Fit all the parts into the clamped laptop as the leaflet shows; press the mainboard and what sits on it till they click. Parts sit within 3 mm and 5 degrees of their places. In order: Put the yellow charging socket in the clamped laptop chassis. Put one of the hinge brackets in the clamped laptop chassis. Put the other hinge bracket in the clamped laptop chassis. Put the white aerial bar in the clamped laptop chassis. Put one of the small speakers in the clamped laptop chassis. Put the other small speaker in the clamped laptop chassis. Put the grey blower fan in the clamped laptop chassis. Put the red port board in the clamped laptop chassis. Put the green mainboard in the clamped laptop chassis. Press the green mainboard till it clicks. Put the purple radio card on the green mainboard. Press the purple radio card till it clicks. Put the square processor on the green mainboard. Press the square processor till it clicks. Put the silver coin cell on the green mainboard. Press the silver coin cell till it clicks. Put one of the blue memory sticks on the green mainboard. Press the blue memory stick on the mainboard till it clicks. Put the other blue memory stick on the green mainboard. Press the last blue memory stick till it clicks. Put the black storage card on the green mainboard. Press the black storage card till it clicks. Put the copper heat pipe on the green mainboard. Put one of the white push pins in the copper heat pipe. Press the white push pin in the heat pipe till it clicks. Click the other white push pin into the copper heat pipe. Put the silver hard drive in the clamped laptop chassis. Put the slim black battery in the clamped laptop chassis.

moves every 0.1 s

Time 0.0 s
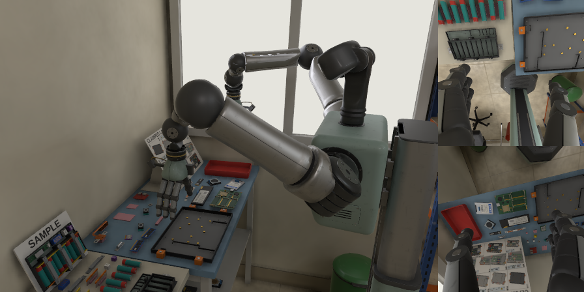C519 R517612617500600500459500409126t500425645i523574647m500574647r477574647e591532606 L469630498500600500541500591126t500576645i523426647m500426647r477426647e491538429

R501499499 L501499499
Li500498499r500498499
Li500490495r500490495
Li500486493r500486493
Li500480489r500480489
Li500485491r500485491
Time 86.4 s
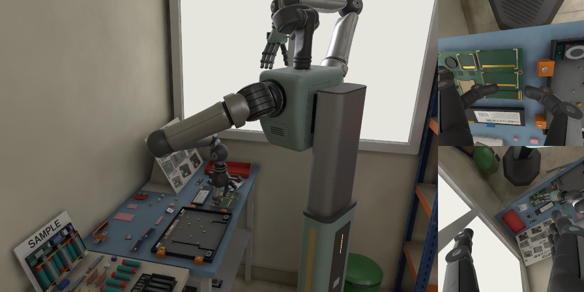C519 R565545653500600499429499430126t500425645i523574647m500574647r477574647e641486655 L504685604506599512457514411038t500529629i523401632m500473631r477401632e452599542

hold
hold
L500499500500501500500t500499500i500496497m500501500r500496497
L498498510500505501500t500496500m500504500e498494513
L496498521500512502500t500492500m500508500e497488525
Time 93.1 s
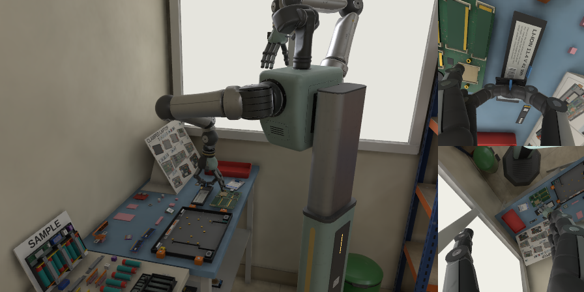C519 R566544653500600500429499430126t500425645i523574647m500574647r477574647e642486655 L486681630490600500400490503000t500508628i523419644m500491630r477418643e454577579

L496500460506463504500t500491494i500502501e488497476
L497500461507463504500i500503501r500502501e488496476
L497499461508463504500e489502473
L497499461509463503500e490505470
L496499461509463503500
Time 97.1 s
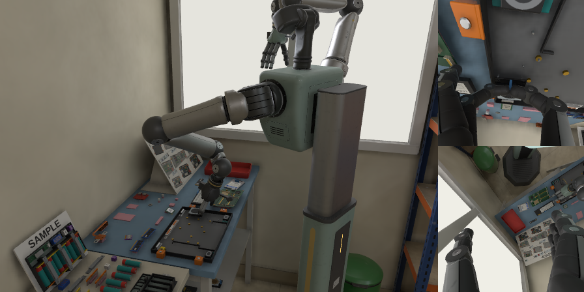C519 R565544652500600500429500430126t500425645i523574647m500574647r477574647e641486655 L482689584463592515475505403000t500508628i523416641m500491630r477405635e448588547

Lr500491493
Lr500494496
hold
hold
L501499508496500501500t500496497i500495497m500507496r500500499e503500526
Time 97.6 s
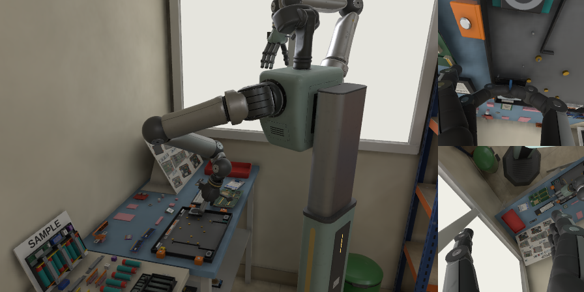C519 R565544652500600500429500430126t500425645i523574647m500574647r477574647e641486655 L482689584464592514475505403000t500508628i523416641m500491630r477398630e448588547

L502493516496500500500t500501500i500499500m500501500r500500499e503491538
L503491526495501499500i500503502m500499500r500499499e504485544
L506491537497500497500t500499499i500504502e505479544
L508491549498500495500m500498500e507477543
L508493551497500494500t500499498i500498499m500497500e507483534
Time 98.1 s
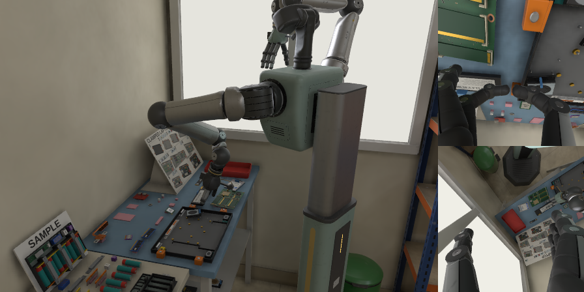C519 R566544653500600500429500430126t500425645i523574647m500574647r477574647e641486656 L485684602470595509475501403003t500511629i523416641m500490630r477400632e449580566

L508491550498500493500t500505500i500491495m500494501e508487526
L509490549498500493500i500486491m500495501r500497497
L509490549498500493500i500488492m500497501
L509491549498500493500i500490493
L508492549498500493500i500495496
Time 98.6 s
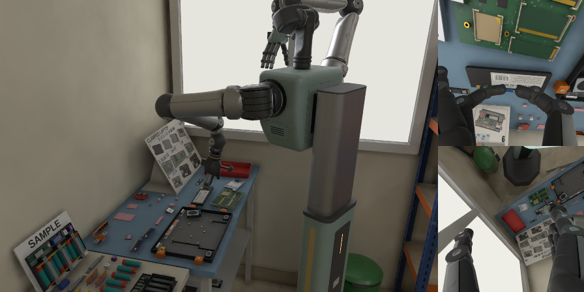C519 R566544653500600500429500430126t500425645i523574647m500574647r477574647e641486655 L489680629482598505476500403012t500516629i523399631m500485631r477400632e454575580

L508492550498500493500t500501500i500497498r500496497
L508492549498500493500
L508491548498499493500i500499499r500498498e519497527
L508492543499499494500e519496525
L507493538499500495500e520497524
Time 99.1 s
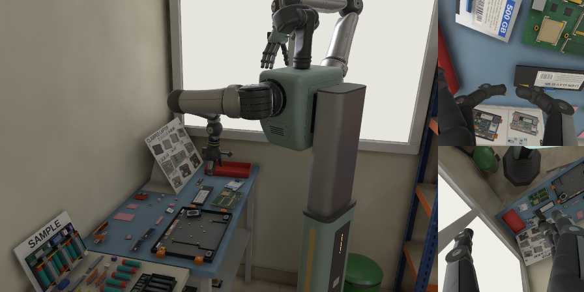C519 R566544653500600500429499430126t500425645i523574647m500574647r477574647e641486655 L493676655495600501476500403013t500516629i523398630m500485631r477397629e464574594

L506494533499500496500
L505495527500500496500
L503499519
L501502511500500499500
L501502504
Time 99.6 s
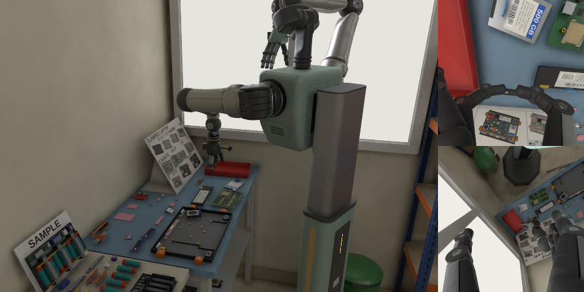C519 R566544653500600500429499430126t500425645i523574647m500574647r477574647e642486655 L495675667500600500476500403013t500516629i523398629m500485631r477397629e472574603

hold
hold
hold
L498498491
L497496482
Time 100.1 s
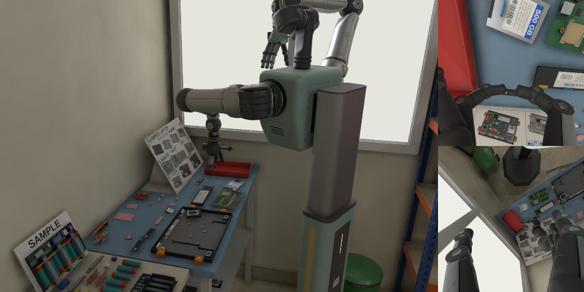C519 R566544653499600500429499430126t500425645i523574647m500574647r477574647e642486655 L495675664500600500476500403013t500516629i523398629m500485631r477397629e471574602

L495496473
L494497467
L493498463
L494499462
L495499467e483498477
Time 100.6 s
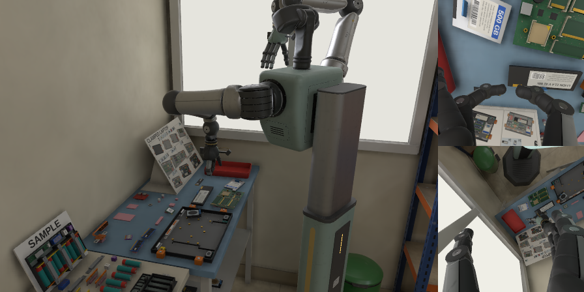C519 R566544653500600500429499430126t500425645i523574647m500574647r477574647e642486655 L492674647500600500476500403013t500516629i523398629m500485631r477397629e460574589

L496500472e486496480
L497502480
L498504486
hold
L500501497
